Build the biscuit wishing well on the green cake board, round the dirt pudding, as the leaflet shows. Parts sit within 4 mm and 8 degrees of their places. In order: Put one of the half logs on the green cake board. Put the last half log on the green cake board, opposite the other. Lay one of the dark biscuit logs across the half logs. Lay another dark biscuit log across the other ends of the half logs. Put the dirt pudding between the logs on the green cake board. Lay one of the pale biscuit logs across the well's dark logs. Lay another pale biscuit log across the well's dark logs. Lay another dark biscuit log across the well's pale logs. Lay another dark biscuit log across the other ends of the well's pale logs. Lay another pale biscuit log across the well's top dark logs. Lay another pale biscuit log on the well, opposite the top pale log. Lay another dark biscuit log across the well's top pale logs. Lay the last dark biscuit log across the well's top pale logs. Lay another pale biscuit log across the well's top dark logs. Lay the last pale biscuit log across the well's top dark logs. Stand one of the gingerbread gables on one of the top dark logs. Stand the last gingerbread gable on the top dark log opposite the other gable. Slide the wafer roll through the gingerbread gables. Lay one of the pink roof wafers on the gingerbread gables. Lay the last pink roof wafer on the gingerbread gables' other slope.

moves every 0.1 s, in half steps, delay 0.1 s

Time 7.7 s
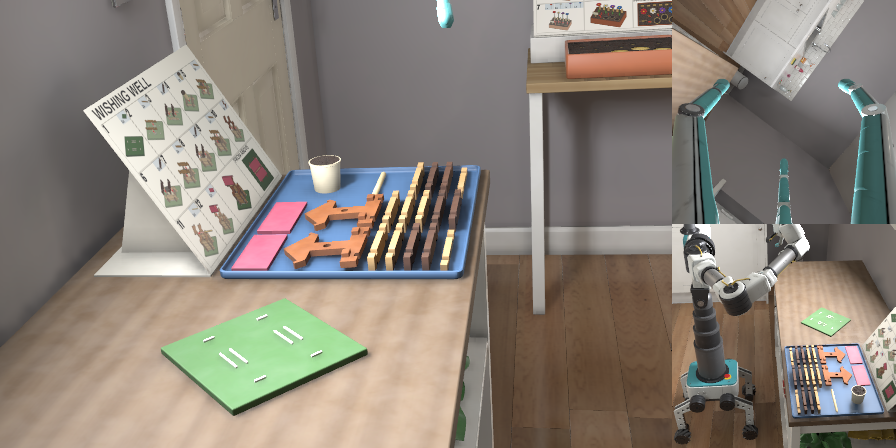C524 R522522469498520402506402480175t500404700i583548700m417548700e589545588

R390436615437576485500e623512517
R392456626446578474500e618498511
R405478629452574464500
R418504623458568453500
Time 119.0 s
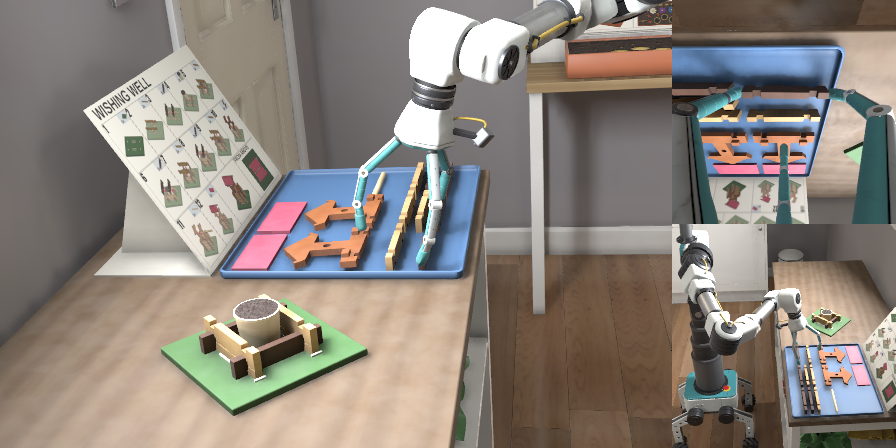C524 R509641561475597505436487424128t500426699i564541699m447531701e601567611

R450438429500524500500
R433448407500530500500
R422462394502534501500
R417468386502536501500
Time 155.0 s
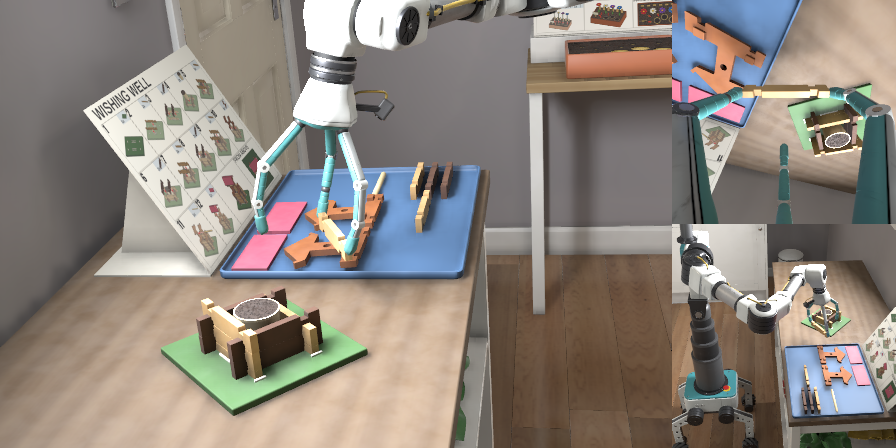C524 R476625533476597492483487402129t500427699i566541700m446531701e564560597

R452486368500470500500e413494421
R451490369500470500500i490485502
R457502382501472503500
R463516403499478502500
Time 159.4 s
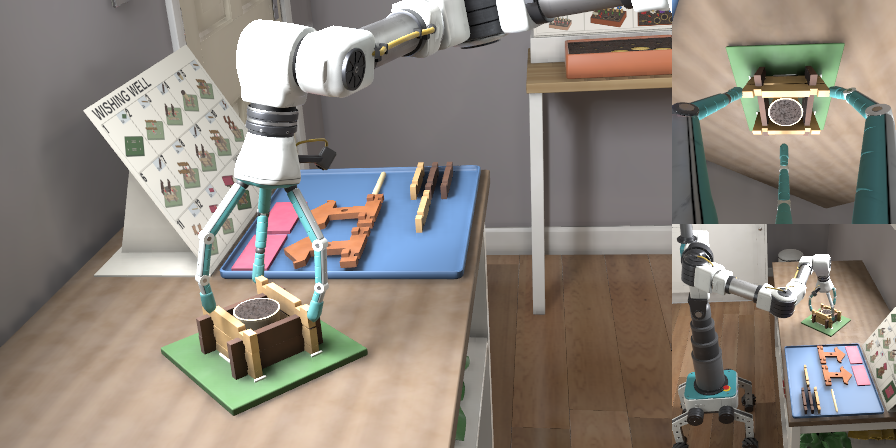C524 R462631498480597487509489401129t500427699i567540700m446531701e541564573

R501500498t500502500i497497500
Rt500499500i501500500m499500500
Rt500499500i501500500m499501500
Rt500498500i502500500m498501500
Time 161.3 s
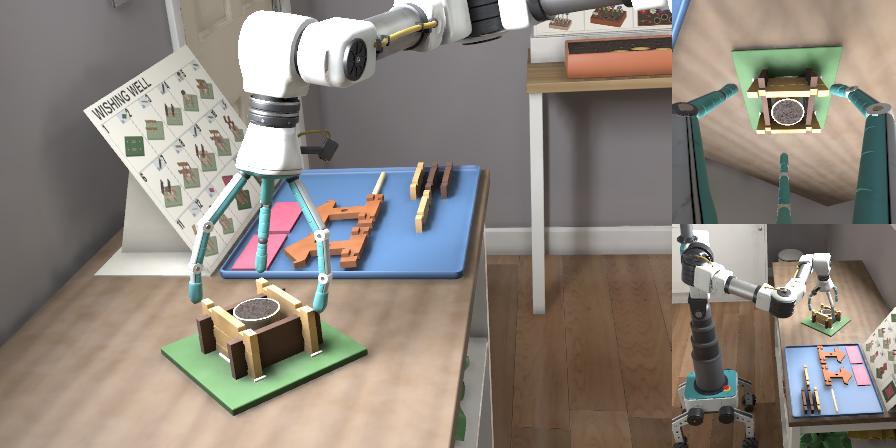C524 R463628501480597487507488401153t500417699i572542699m429541700e542563575

R551480611500520500500t500510502i489493502m510494502e574486585
R557492622500520500500t500499500i501500500m500500499e586488590
R559498625500522500500t500496499i504502499m497502499
R560502624500522500500
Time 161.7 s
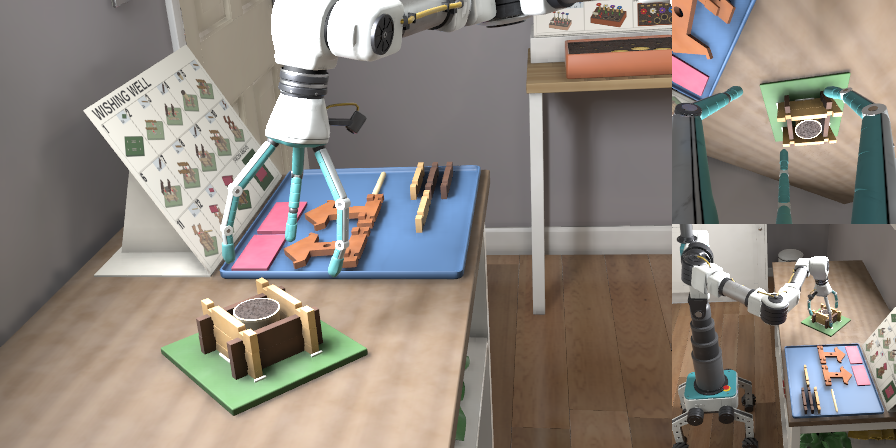C524 R471625519478597489497488401142t500422700i567538700m433539700e552560587

R560502624500522500500
R560502624500522500500
R559502625500522500500
R559502625500522500500
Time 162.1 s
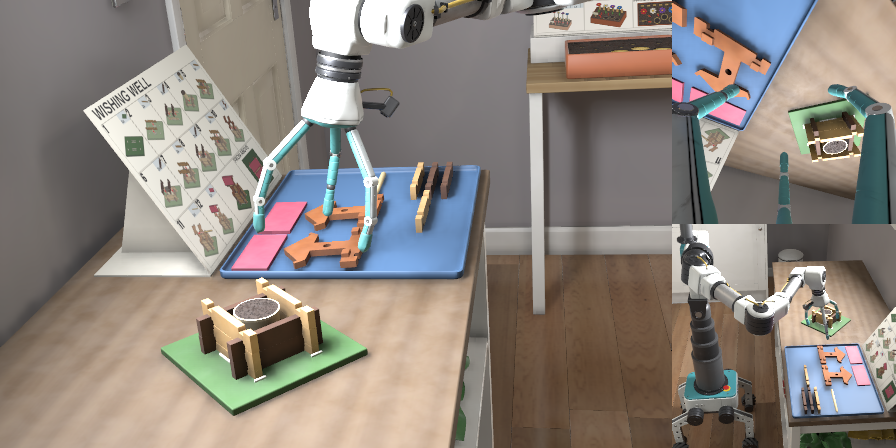C524 R481626540477597492484488402148t500419699i570540700m430541700e569560600

R559502625500522500500e608482550
R560504624500522500500e605476543
R560502624502522501500
R560502624502522501500
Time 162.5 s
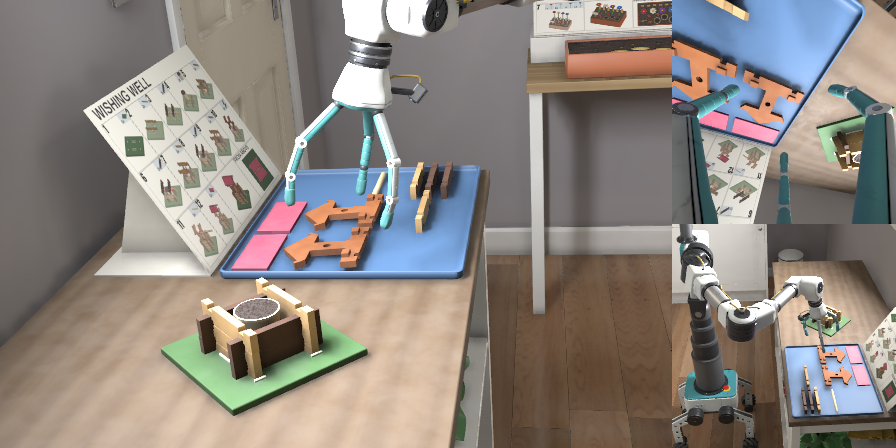C524 R490627562475597494472487405148t500419699i570540700m430541700e586557609

R560502624500522500500
R560502624500522500500
R560502624501522498500
R562502625501522498500
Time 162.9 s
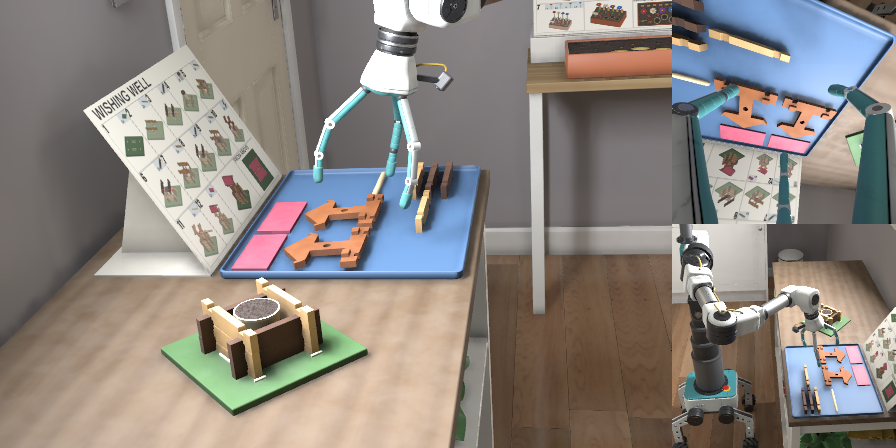C524 R500628583475597497460487409148t500419699i570540700m430541700e603554614

R562502625500522500500
R562502625500522500500
R562504625500522500500
R560504624502522501500
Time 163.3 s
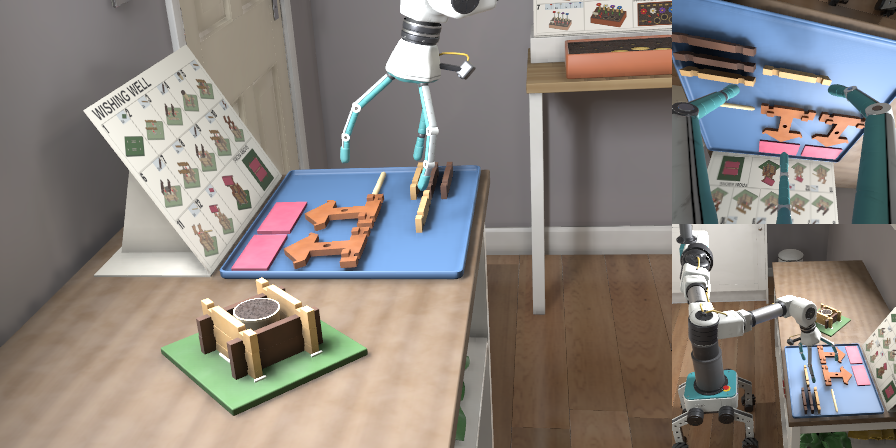C524 R510629604475597500449487415148t500419699i570540700m430541700e618551615

R560508621502522501500
R555518606502520501500
R544526588502516501500
R531532557
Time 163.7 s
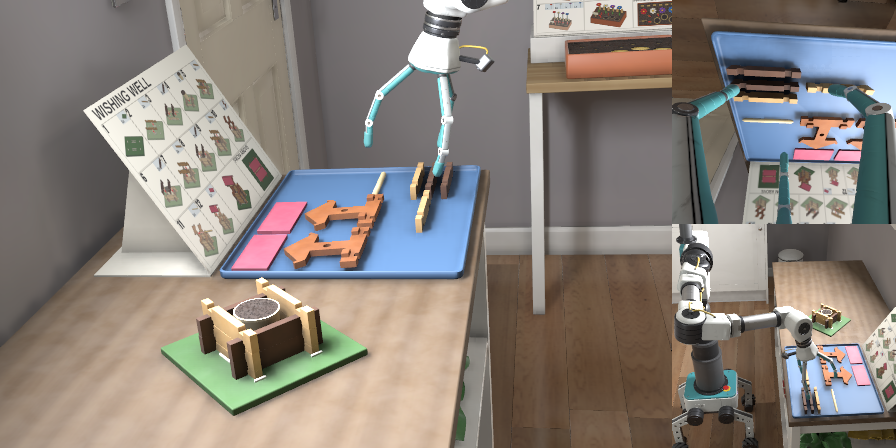C524 R519631624474597503440487421148t500419699i570540700m430541700e628547615

R517528529500506500500
R508518510
hold
R503500499
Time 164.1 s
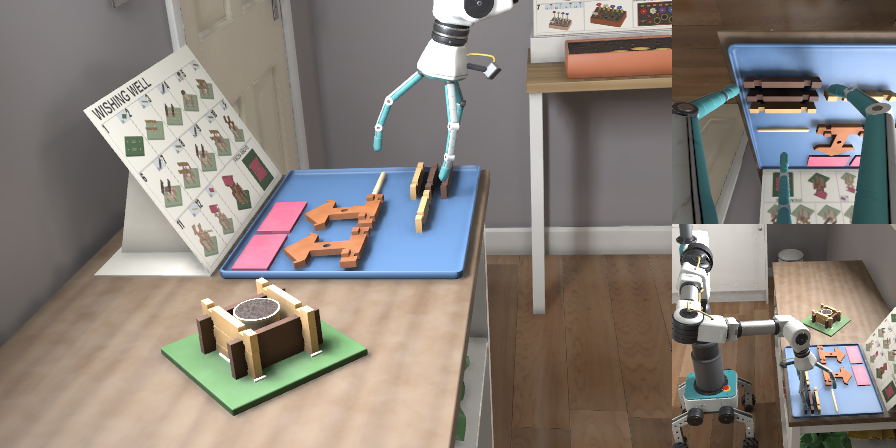C524 R522636629475597504437487424148t500419699i570540700m430541700e630547614

hold
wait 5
R501504498
R499514497503500499500
R499526497
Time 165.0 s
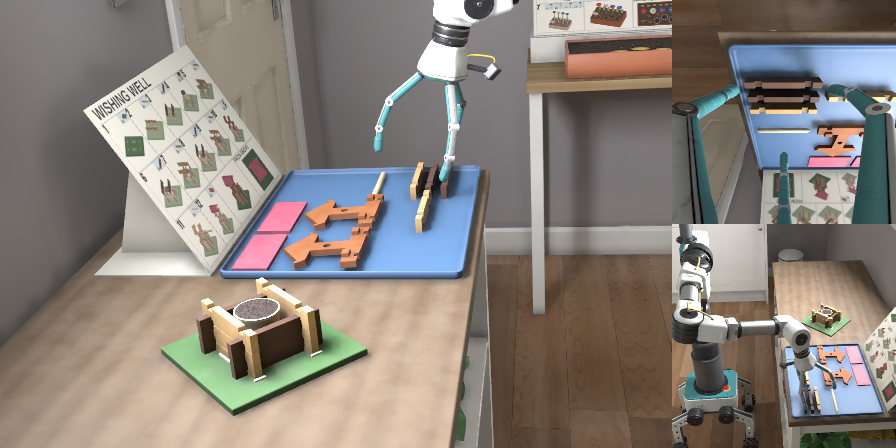C524 R522636630475597504437487424148t500419699i570540700m430541700e630547614

R499530497
R501526498
R502518497
hold
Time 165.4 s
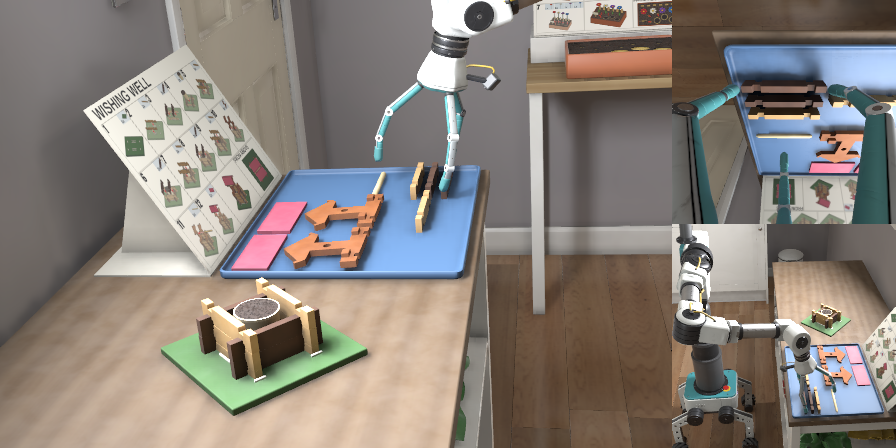C524 R522641630475597505437488424148t500419699i570540700m430541700e629548615

hold
hold
Rt500503500i498499500m502499500
Rt500509500i493496500m507496500
Rt500512500i490494500m510494500
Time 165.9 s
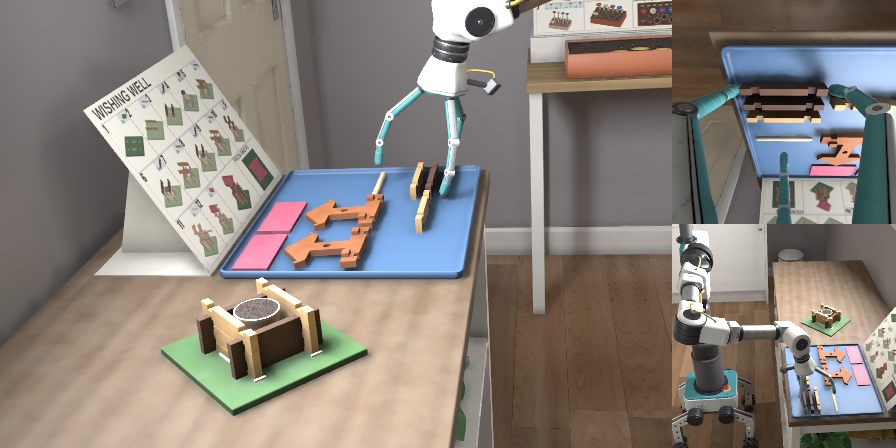C524 R522642630475597505437488424147t500420699i569540700m431540700e629548615

Rt500499500i501500500m509494500
Rt500503501i494494502m502499501
Rt500508502i488490503m505497502
Rt500511501
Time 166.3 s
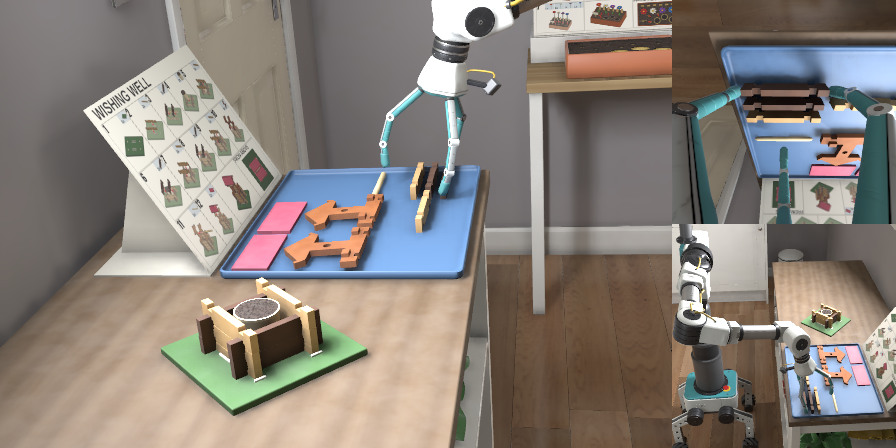C524 R522642630475597505437488424136t500423699i567540699m441534700e629548615

Rt500512501i489490501m506496500
Rt500511501i491488501
Rt500509501i491486501
hold
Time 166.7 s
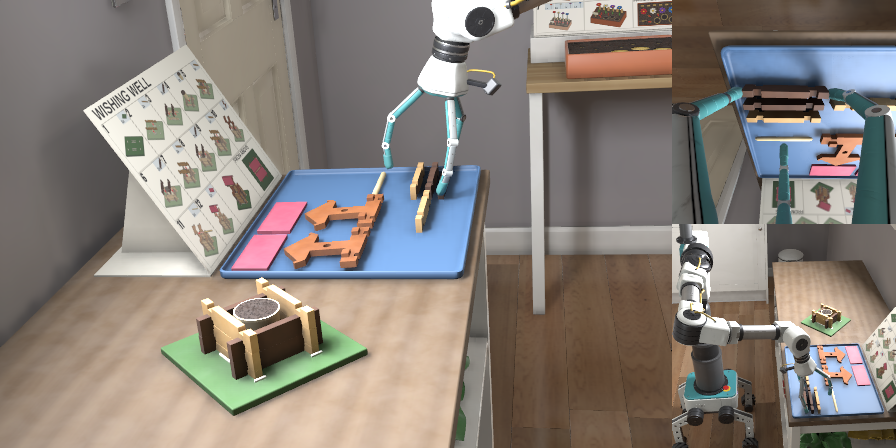C524 R522642630475597505437488424128t500426699i564541700m447530701e629548615

hold
R500484496500502500500
R499468490
R488448469500506500500
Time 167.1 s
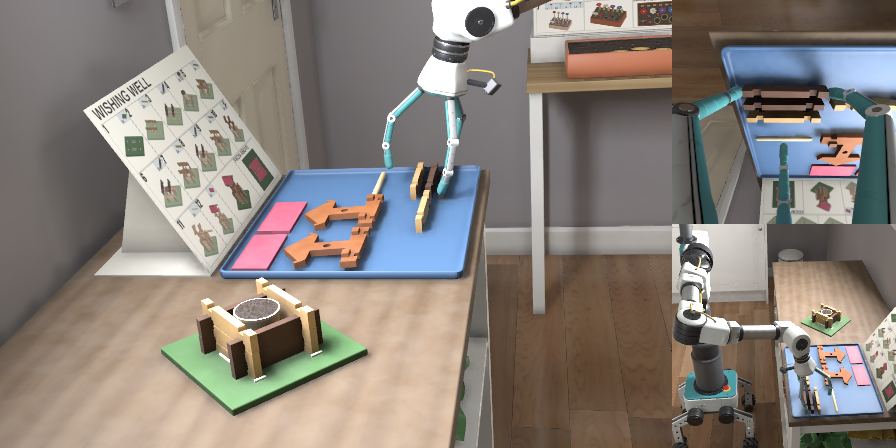C524 R522642630475597505436488424128t500426699i565541700m447530701e629548615

R478438444500508500500
R462442413500514500500
R450454390500518500500
R444468374500520500500
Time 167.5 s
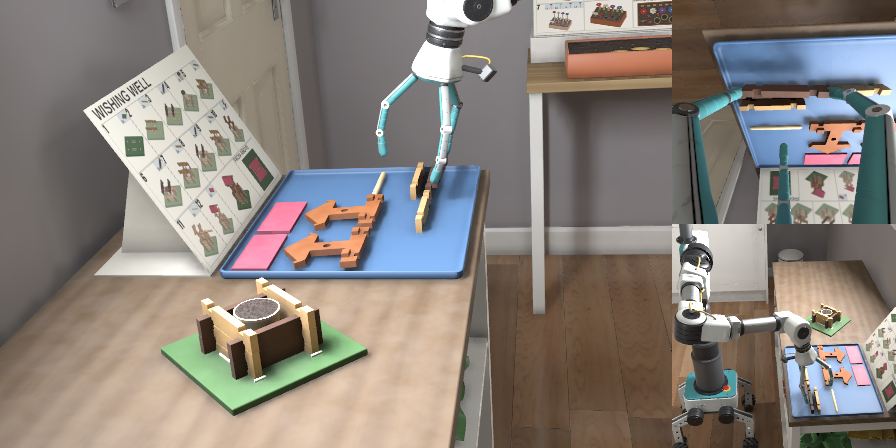C524 R519633623475597506433488427128t500426699i565541700m447530701e628548615

R440476367500520500500e423518502
R442480366499520502500e415522497
R442482366499522502500e405518494
R443484364499522502500t500510501i491486501e401528489
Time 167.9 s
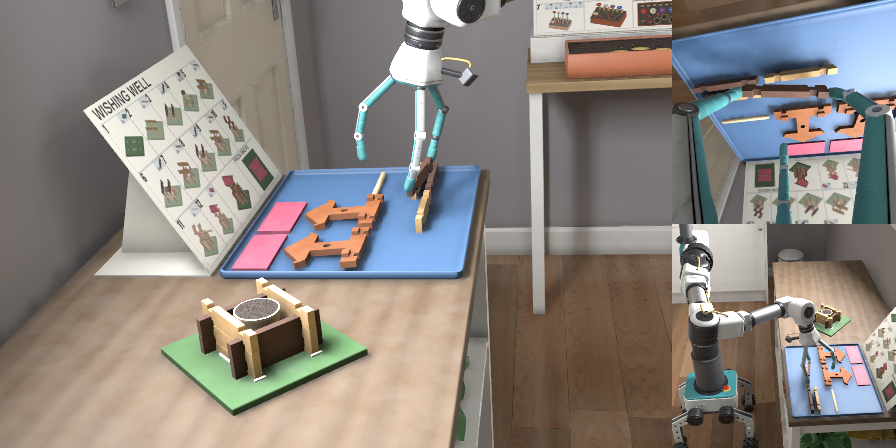C524 R509629602476597509425488435128t500426699i565541700m447530701e616551615

R442484366500522500500e391526483
R442484366500520500500e388528476
R442482366500520500500e383526468
R443482364499520502500e380524459
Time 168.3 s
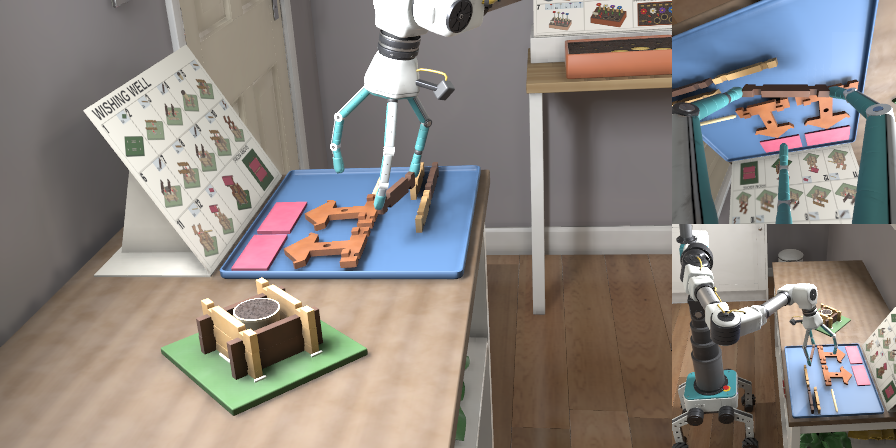C524 R499627581477597512418487445128t500426699i566540699m447530701e598556612

R443482364499522502500e376520450
R443484364500522500500e376516443
R444484365500522500500e375514433
R444484365500522500500e377514422
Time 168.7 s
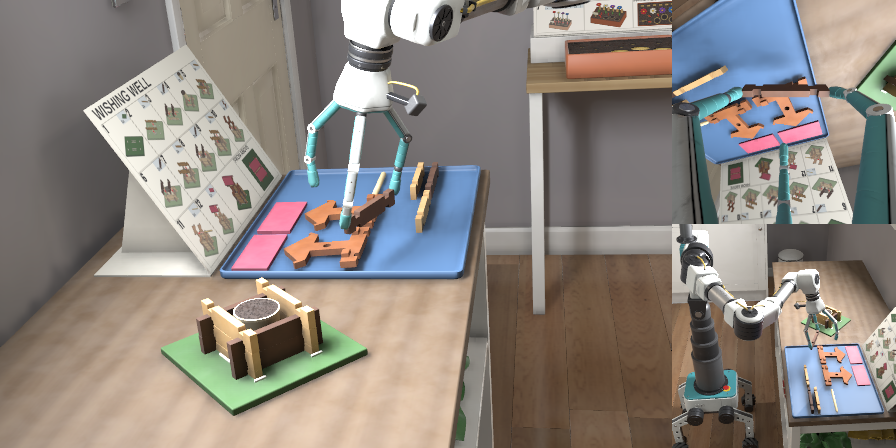C524 R489625559478597514412487455129t500426699i566540699m447530701e577559605

R444484365500522500500e382510416
R445482363500522500500e386506407
R445482363502522501500e391502398
R445484363502520501500e398502391
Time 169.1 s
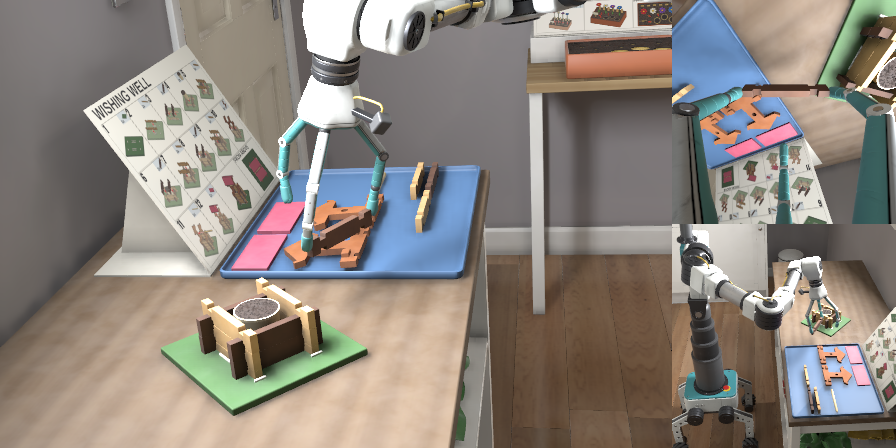C524 R480622537481597517406487467129t500426699i566540699m447530701e556561591

R445484363499520502500e406500386
R445486363499520502500e413498381
R446488366499520502500e422482382
R452500379499518502500e434474389
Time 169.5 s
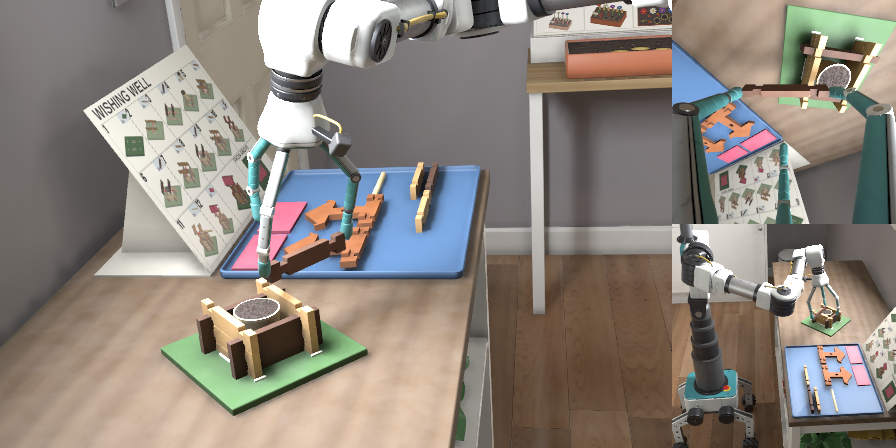C524 R471620515483597519403488478129t500426699i566540699m447530701e539561572

R459512398499516502500e449480403
R475524430499512502500
R485524460
R495516485
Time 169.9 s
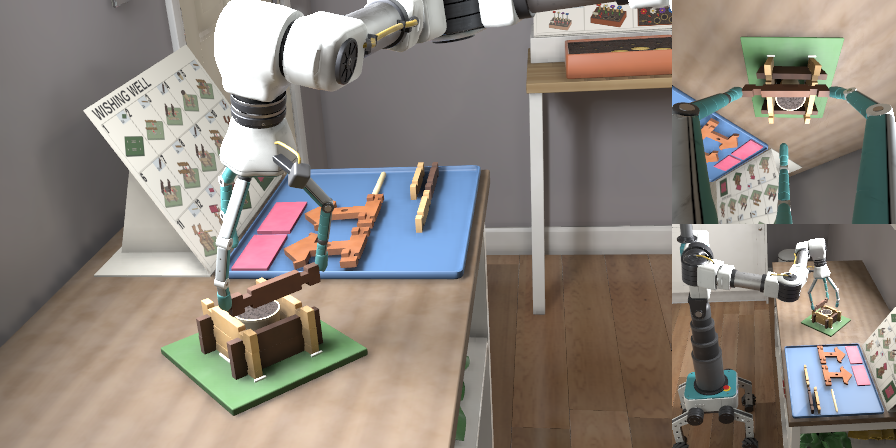C524 R463622498486597521401488488129t500426699i566540699m447530701e530558555

R500508496
hold
hold
R501498498
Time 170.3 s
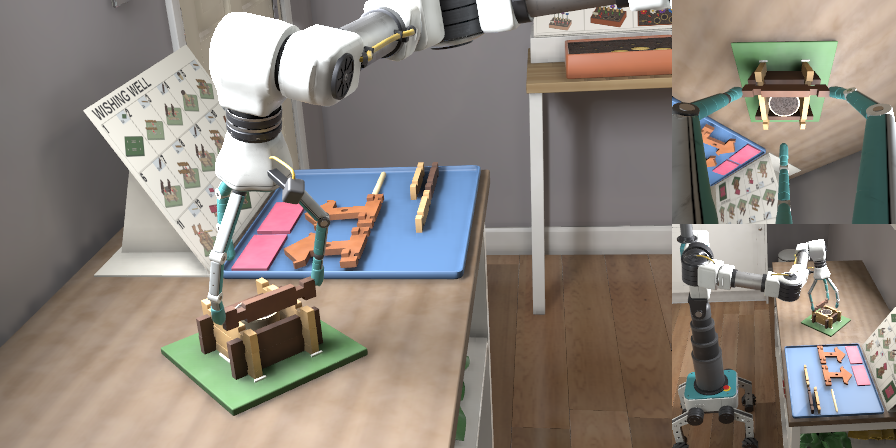C524 R462624496485597521401487489129t500426699i566540699m447530701e529559553

hold
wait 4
R503500499499500497500
R504502500498498496500
R504506500
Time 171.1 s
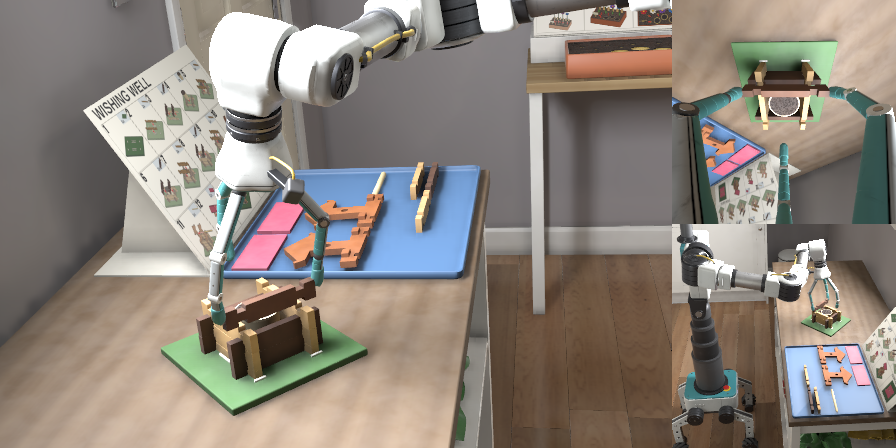C524 R462625496486597520401488489129t500426699i566540699m447530701e529559553

R503508499497500498500
R501508498
R501510498
hold
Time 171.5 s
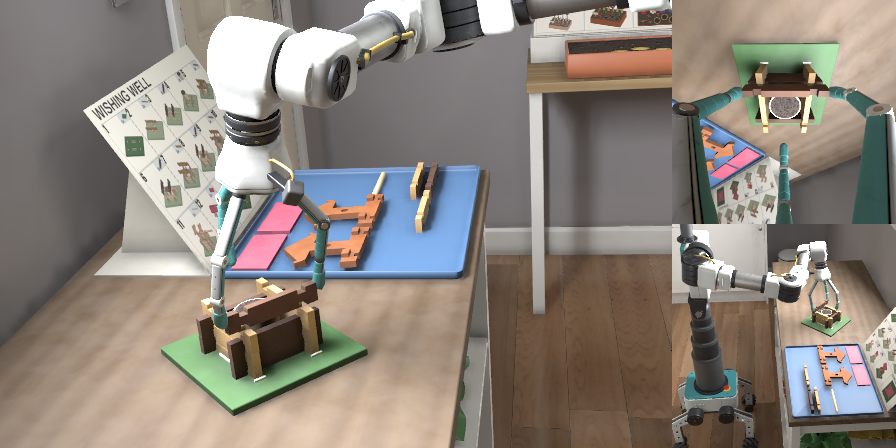C524 R463626496487597519401489489129t500426699i566540699m447530701e530560554

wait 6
R501498498
R501500498502498501500
R501502498
R502504497
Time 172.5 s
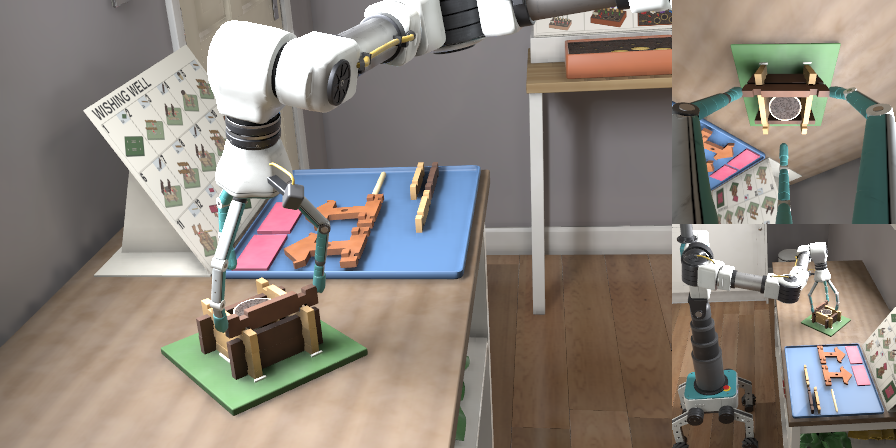C524 R463627496487597519401489489129t500426699i566540699m447530701e530560554

R502504497
hold
Rt500509501i488486502
hold
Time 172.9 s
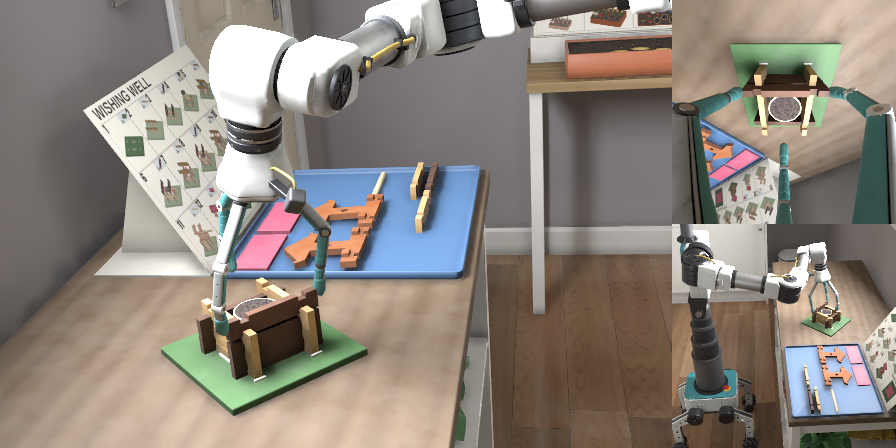C524 R463628496486597519401489488129t500426699i566540699m447530701e530561554

R503498499
hold
hold
hold
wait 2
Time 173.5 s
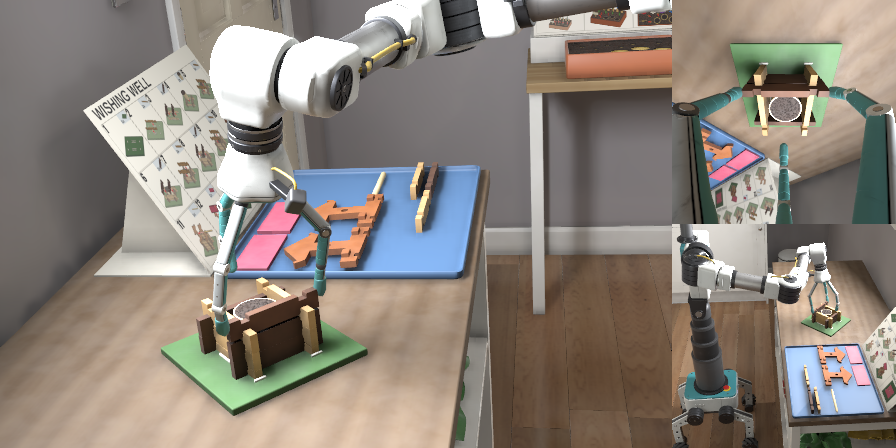C524 R463628496486597519401489488128t500426699i566540699m447530701e530561554

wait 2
R501500498
R499502497
R499504497
Rt500507501i491490502
Rt500502500i497497501
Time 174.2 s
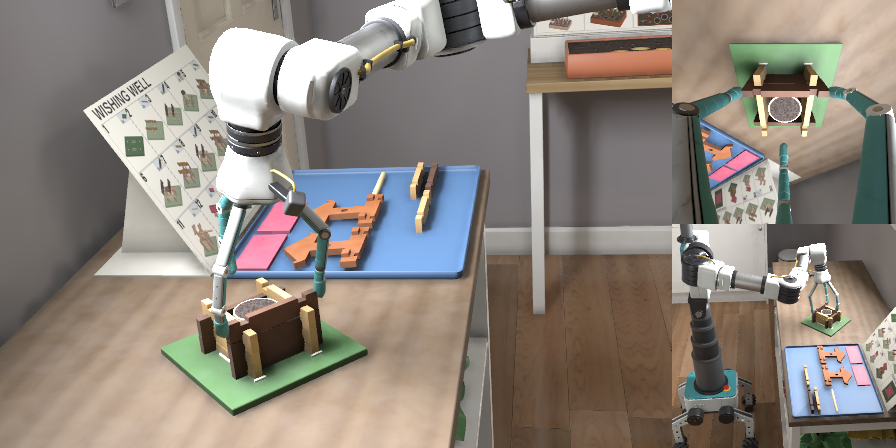C524 R462629496487597519401489488129t500426699i566540699m447530701e530561554

Rt500499500i501500500
Rt500499500i501500500m499501500
Rt500498500i502500500m498501500
Rt500498500i502501500m497502500
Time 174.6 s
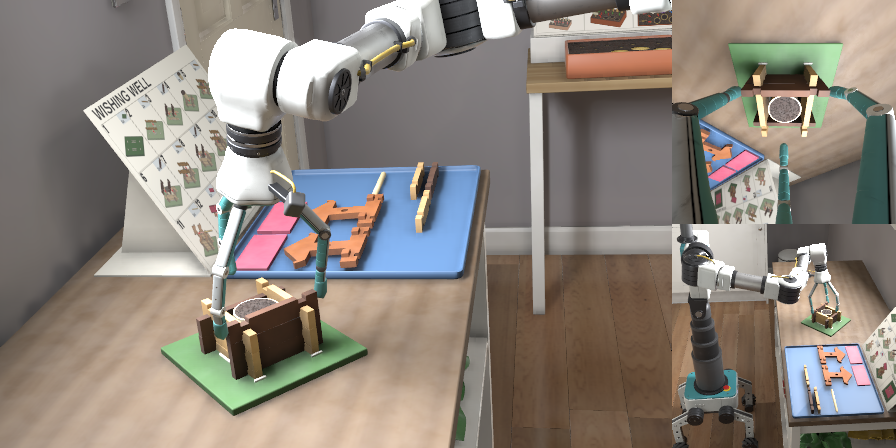C524 R462629496487597519401489488131t500424699i568541699m447530701e530561554

Rt500495500i505502500m493504500
Rt500493500i507503500m484509499
Rt500495500i504501500m485509499
Ri500499500
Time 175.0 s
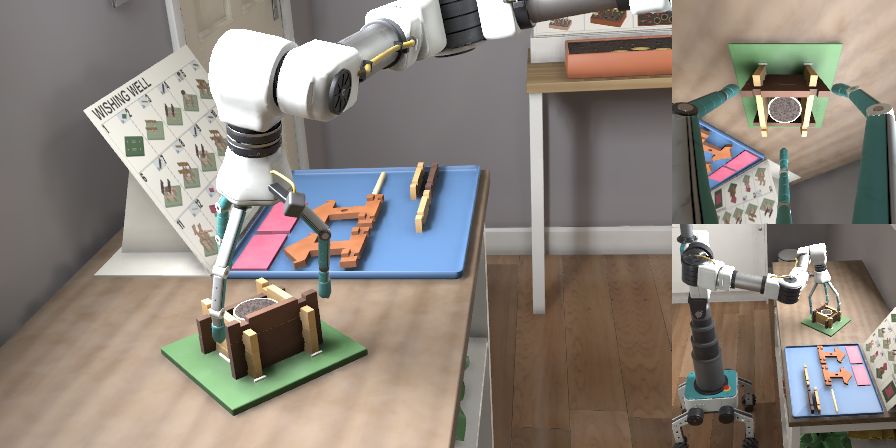C524 R462629496486597519401489488151t500417699i575544699m434538701e530561554

Ri497498500
hold
Ri499499500
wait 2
R503486499
R506470506
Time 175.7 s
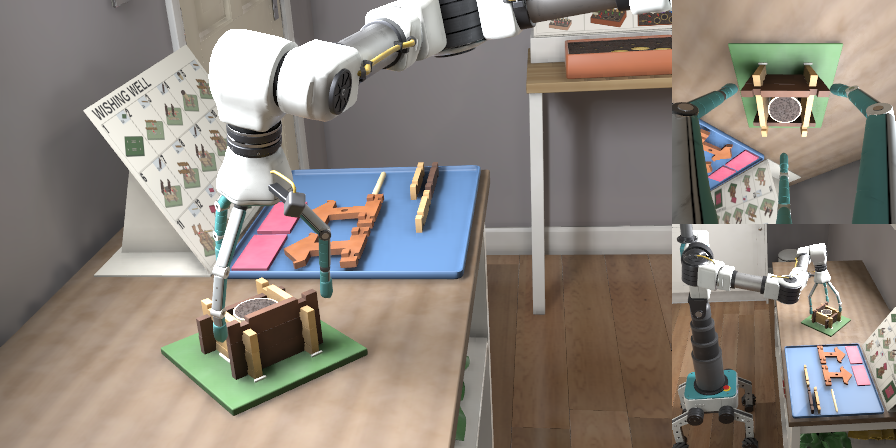C524 R462629496486597519401489488153t500416699i572542699m428541700e530561554

R513450524500496500500
R523442551500492500500t500503500i498499500m501499499
R535452585500486500500t500505501i495497501m504498501e538474587
R545470610500484500500t500509502i488493502m510494502e556482607
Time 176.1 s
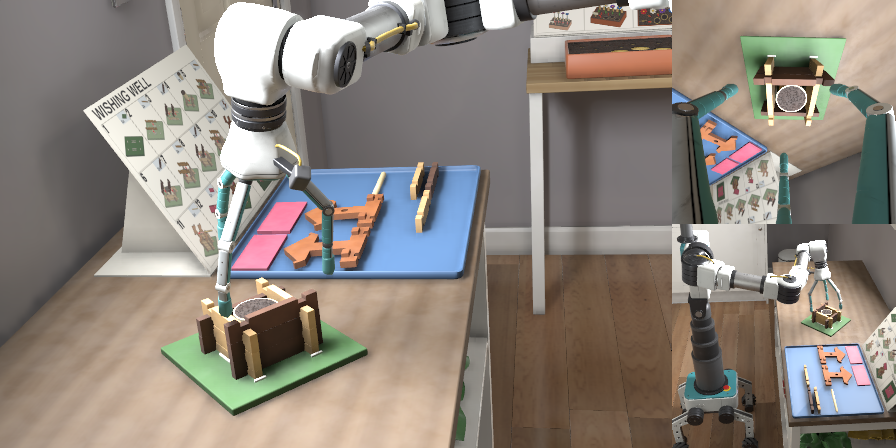C524 R464622501486597519402488486150t500418699i571541699m429541700e531559558

R551490627501480498500t500501500i500499500m500500499e570492616
R553502631501480498500t500497499i504502499m497502499e582502616
R553508631500478500500e592500615
R553508631502478501500
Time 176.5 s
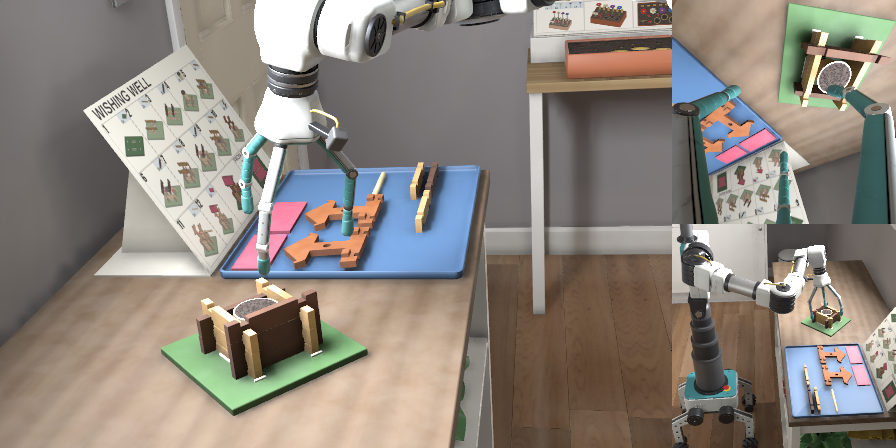C524 R472620522484597517404488475146t500420700i569539700m431540700e542557576

R553508631502478501500
R555508632502480501500
R553508631500480500500
R555510632500478500500
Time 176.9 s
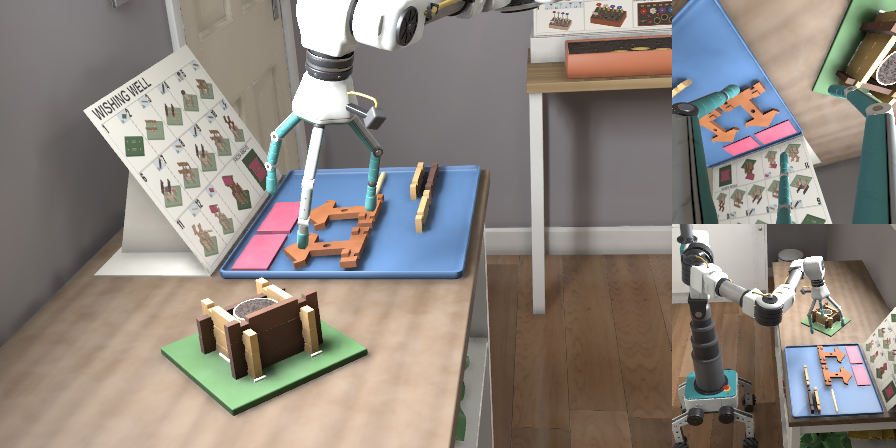C524 R480622544480597515408487463148t500419699i570540699m430540700e559557594

R555508632500478500500
R555508632500478500500e622488561
R555508632502480501500e620484553
R554508629503480499500e620484545
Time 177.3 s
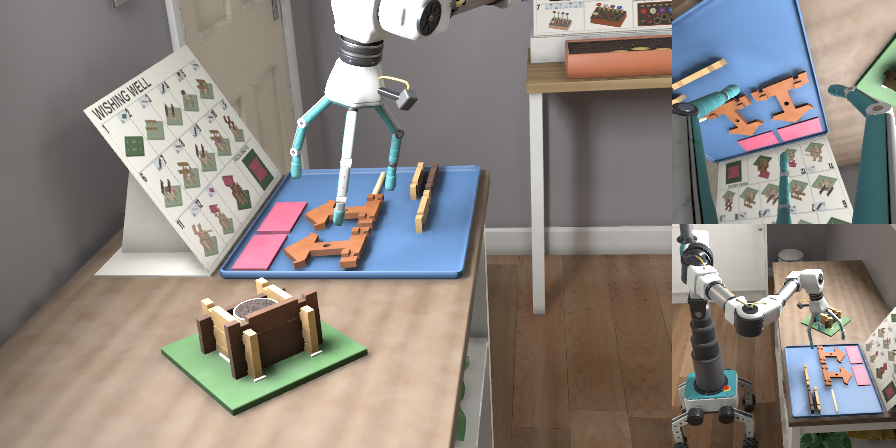C524 R489624566479597512413487452148t500419699i570540699m430540700e579556606

R556508631503478499500e612482536
R555508632501478498500
R555508632500478500500
R556508631500480500500
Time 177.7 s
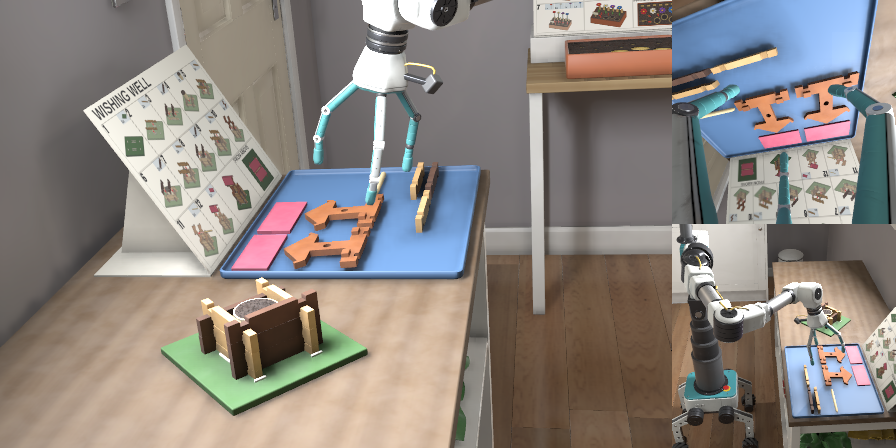C524 R498626588478597510420488441148t500419699i570540699m430540700e598553613

R556508631502480501500
R556510631502480501500
R556512631502478501500
R555514628502478501500
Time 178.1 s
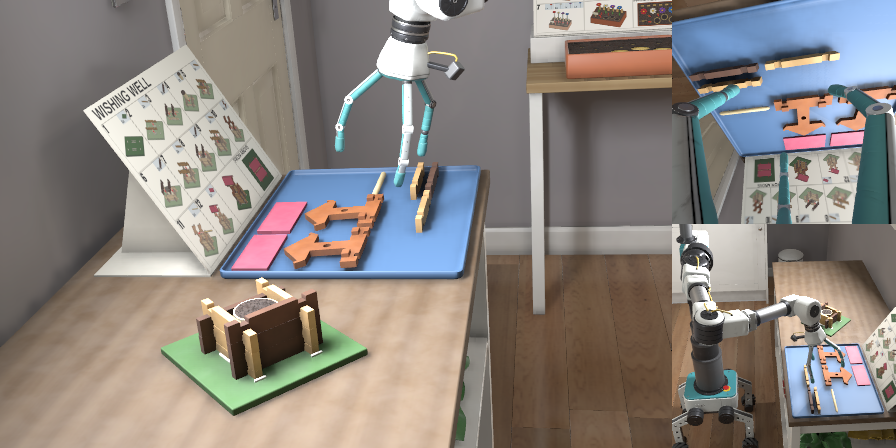C524 R507628609476597508427487432148t500419699i570540699m430540700e614551615

R550524613502482501500
R541532593502486501500
R528534562502490501500
R517530534
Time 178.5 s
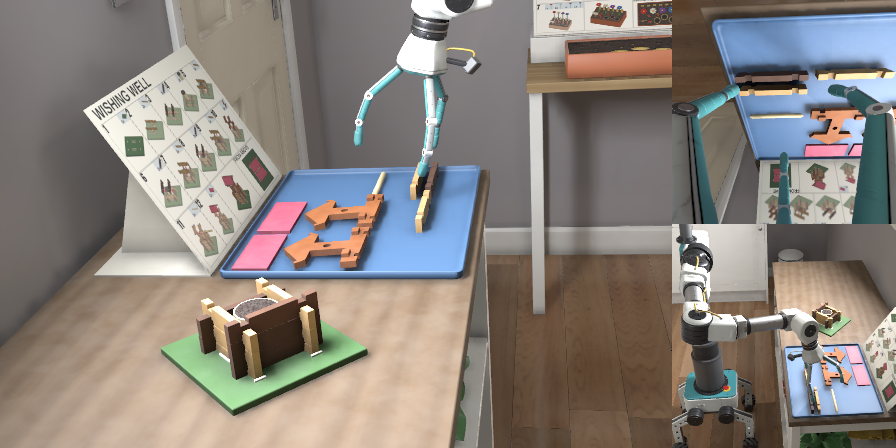C524 R514632628475597505435487425148t500419699i570540699m430540700e623549615

R507518511
hold
R501500498
hold
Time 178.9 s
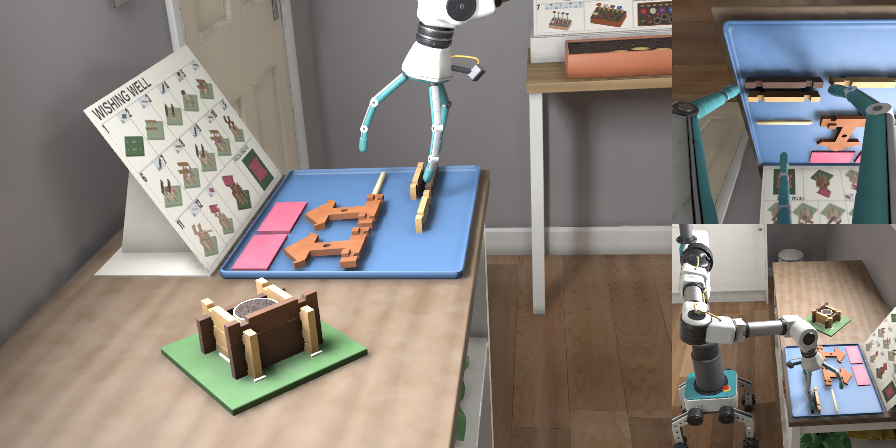C524 R516636631475597505436487424148t500419699i570540699m430540700e624549615

hold
hold
hold
hold
R500496496
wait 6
R503504499
R503512499
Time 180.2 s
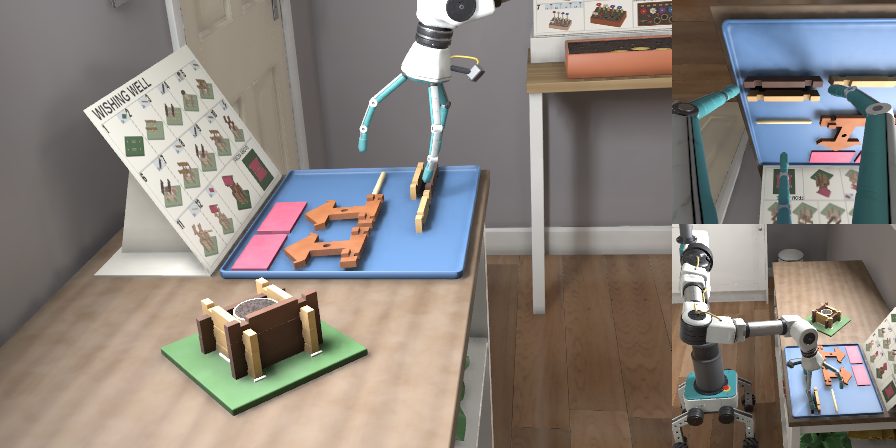C524 R515636631475597505436487424148t500419699i570540699m430540700e624549615

R503524499
R502530497
R502526497
R502520497
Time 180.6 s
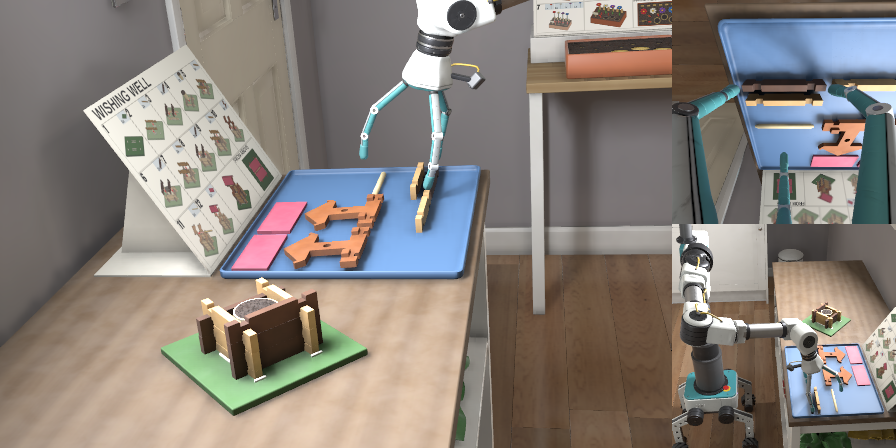C524 R515640631475597505436487424148t500419699i570540699m430540700e624550615

hold
hold
hold
Rt500503500i497499500m502499500
Rt500509500i492496500m507496500
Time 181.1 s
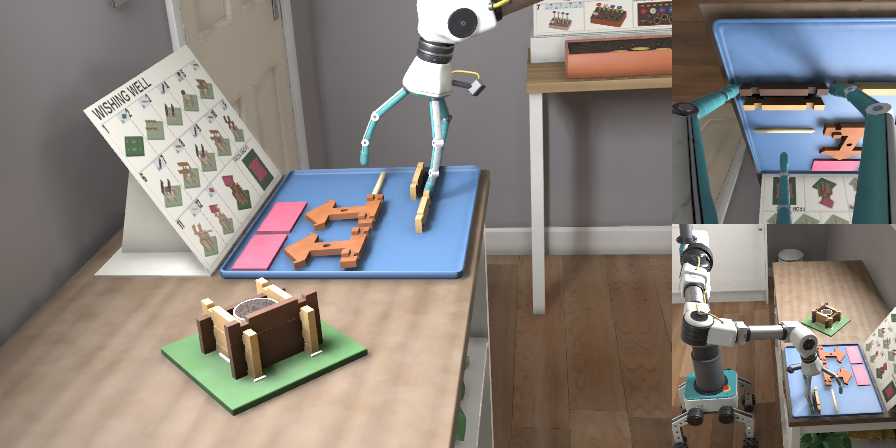C524 R515642631475597505436487424148t500420699i569540699m430540700e623550615

Rt500512500i489494500m510494500
Rt500499500i500499500m509494500
Rt500503501i495493502m502499501
Rt500509502i489489503m505497502
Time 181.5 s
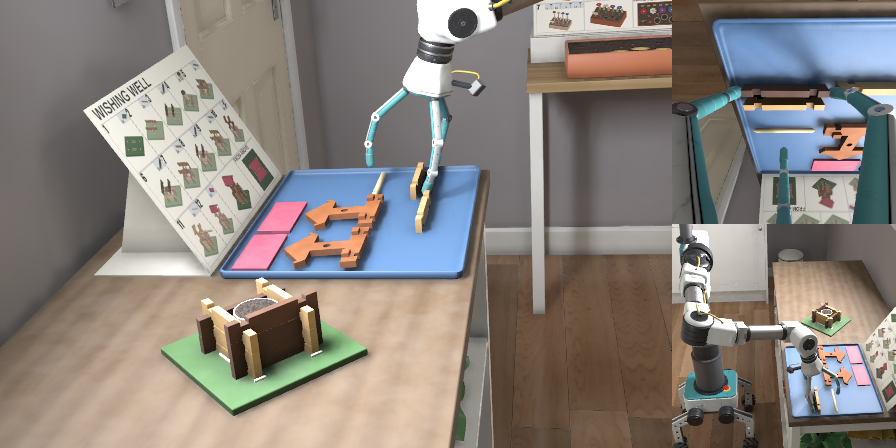C524 R515642631475597505436487424136t500423699i566540699m441534700e623550615

Rt500511501i488491502
Rt500512501i488490501m506497500
Ri489488501
Rt500509501i490486501
hold
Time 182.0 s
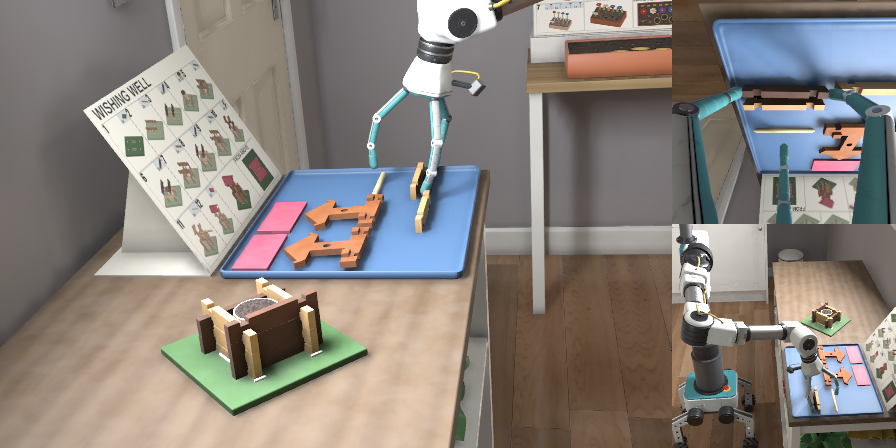C524 R515642631475597505436487424128t500426699i564541699m447531701e623550615

hold
R500484496
R497468489
R487448471500504500500
R474436447500510500500
R455440416500516500500t500510501i491485501
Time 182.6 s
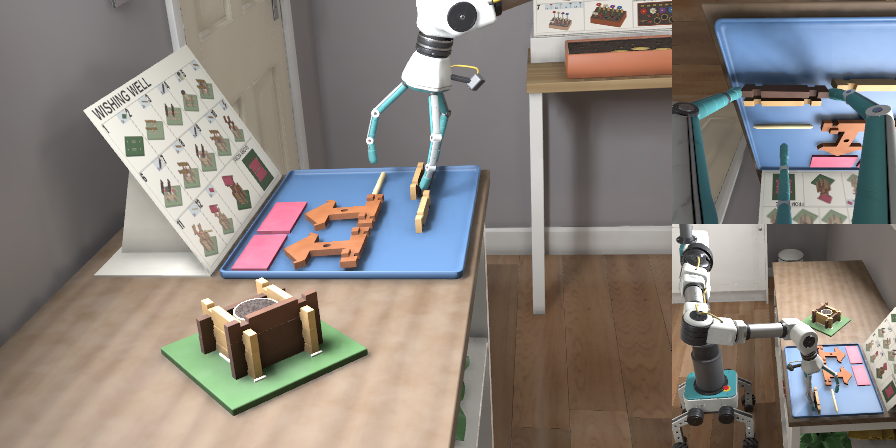C524 R515638630475597505436487424128t500426699i564541699m447531701e624550615

R442452392500520500500
R433466377500522500500e424512498
R428476372500522500500e410514494
R429480370500522500500e403514490
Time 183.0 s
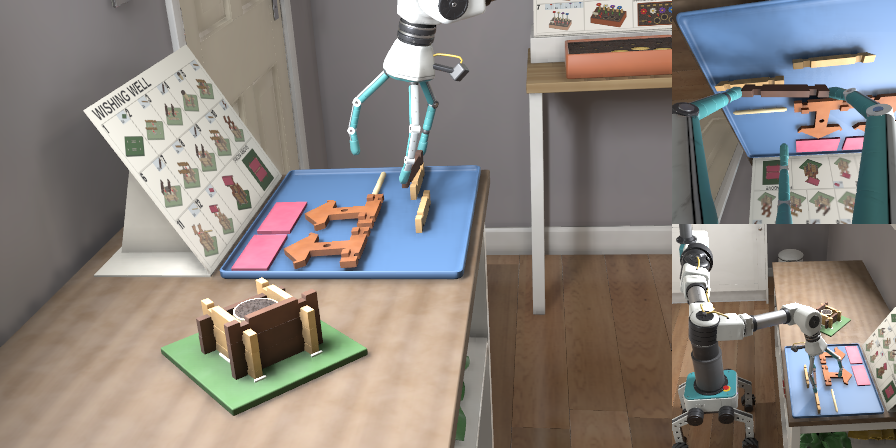C524 R506630615475597508429487431129t500426699i565540699m447531701e616551615

R432482369500522500500e399514485
R432482369500522500500
R432482369500524500500
R431482371499524502500
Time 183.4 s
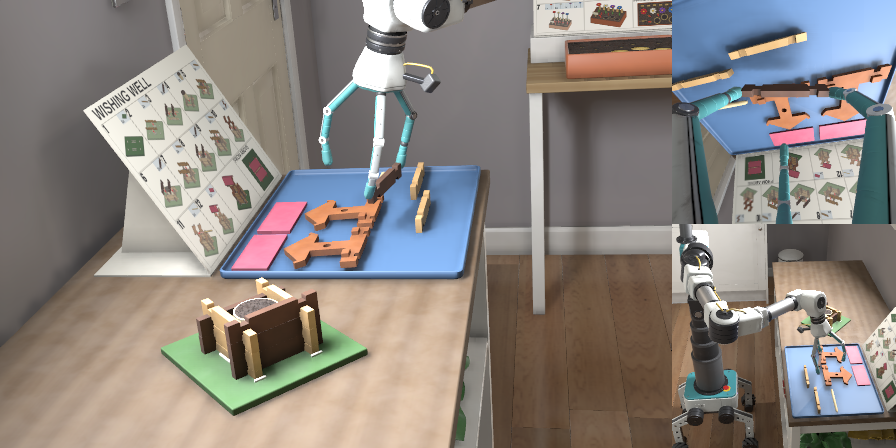C524 R495628594477597511420487441129t500426699i565540699m447531701e599553613

R432482369499524502500
R432482369499522502500e382508451
R432482369500522500500
R432482369500522500500
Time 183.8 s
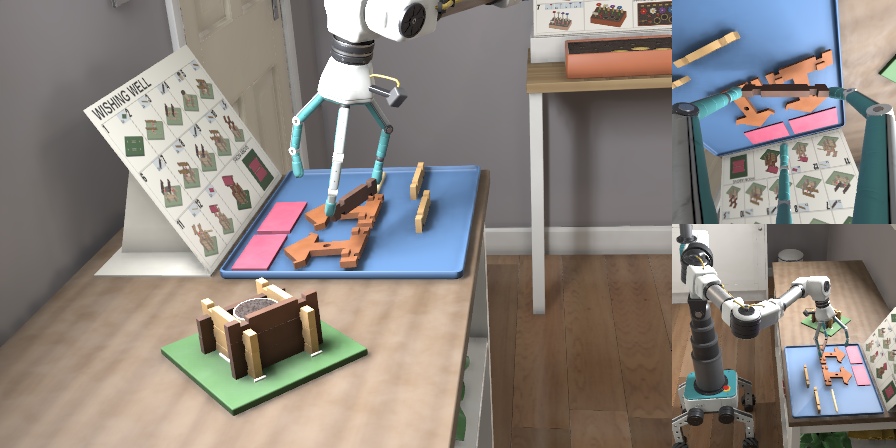C524 R483625573478597514413487452129t500426699i565540699m447531701e580556606

R432482369500524500500
R433480368502524501500
R435480369502524501500
R435482369502524501500e394500398
